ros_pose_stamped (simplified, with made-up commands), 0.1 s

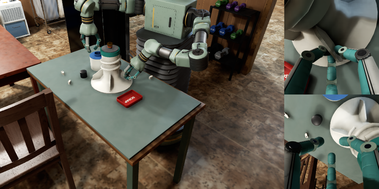R 519 -224 964, 1 0 -100, -4 100 0, 36, tips 0 -26 146, 23 13 146, -22 13 146. L 433 -34 803, 33 -47 -82, -82 -57 0, 0, tips 0 14 145, 5 -2 145, -4 -2 145. Base. Camera 1353 663 1550, -67 -43 -61, -56 83 3
right_pose: {position: {x: 0.5190, y: -0.2244, z: 0.9644}, orientation: {x: -0.021, y: 1.000, z: -0.001, w: 0.005}}
right_gripper: {position: 0.0359}
right_thumb: {thumb_x: 0.0000, thumb_y: -0.0260, thumb_z: 0.1462}
right_index: {index_x: 0.0226, index_y: 0.0130, index_z: 0.1458}
right_middle: {middle_x: -0.0223, middle_y: 0.0128, middle_z: 0.1458}
left_pose: {position: {x: 0.4327, y: -0.0341, z: 0.8029}, orientation: {x: 0.845, y: -0.441, z: 0.270, w: 0.139}}
left_gripper: {position: 0.0000}
left_thumb: {thumb_x: 0.0000, thumb_y: 0.0136, thumb_z: 0.1450}
left_index: {index_x: 0.0049, index_y: -0.0019, index_z: 0.1446}
left_middle: {middle_x: -0.0041, middle_y: -0.0019, middle_z: 0.1450}
base: {forward: 0.0000, left: 0.0000, turn_left: 0.000}

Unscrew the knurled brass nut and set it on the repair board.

right_pose: {position: {x: 0.5070, y: -0.1884, z: 1.0270}, orientation: {x: 0.187, y: 0.982, z: -0.001, w: 0.000}}
right_gripper: {position: 0.0397}
right_thumb: {thumb_x: 0.0000, thumb_y: -0.0276, thumb_z: 0.1467}
right_index: {index_x: 0.0246, index_y: 0.0139, index_z: 0.1465}
right_middle: {middle_x: -0.0246, middle_y: 0.0144, middle_z: 0.1464}
left_pose: {position: {x: 0.4319, y: -0.0339, z: 0.7987}, orientation: {x: 0.846, y: -0.441, z: 0.266, w: 0.139}}
left_gripper: {position: 0.0487}
left_thumb: {thumb_x: 0.0000, thumb_y: -0.0198, thumb_z: 0.1203}
left_index: {index_x: -0.0331, index_y: 0.0191, index_z: 0.1016}
left_middle: {middle_x: 0.0339, middle_y: 0.0201, middle_z: 0.0999}
